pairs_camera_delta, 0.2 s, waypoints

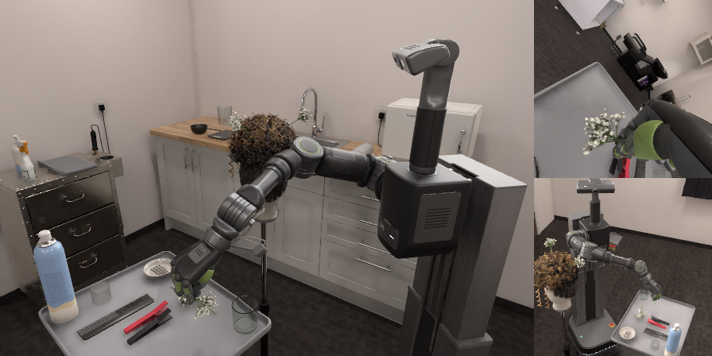R -166 262 793, -19 87 45, -72 19 -67, 0, tips 15 44 113, 21 55 110, 6 50 64, -12 47 57, -25 44 53. Camera 1601, 0 -93 -37

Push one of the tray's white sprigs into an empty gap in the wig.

position x=+70 y=-97 z=-28 rotation rx=-5.1 ry=+12.1 rz=+7.6 thumb thumb_x=+4 thumb_y=+16 thumb_z=-6 index index_x=+1 index_y=-7 index_z=-2 middle middle_x=+0 middle_y=+0 middle_z=-2 ring ring_x=+0 ring_y=+0 ring_z=+0 little little_x=+0 little_y=+1 little_z=-1
